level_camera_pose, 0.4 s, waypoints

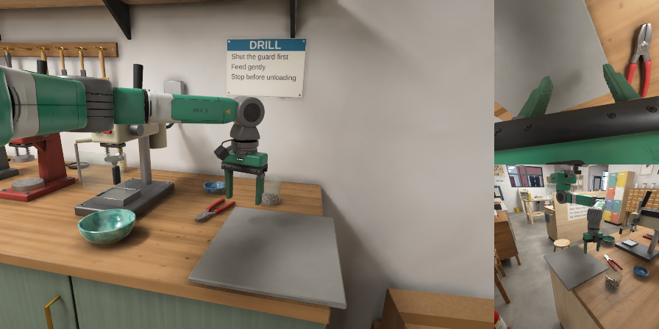R -2 284 712, 0 100 0, -89 0 45, 76. Camera 1239, 1 26 96, 100 -3 0
R500571428500600500411500545076

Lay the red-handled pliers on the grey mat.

R479578457500600500412500548076
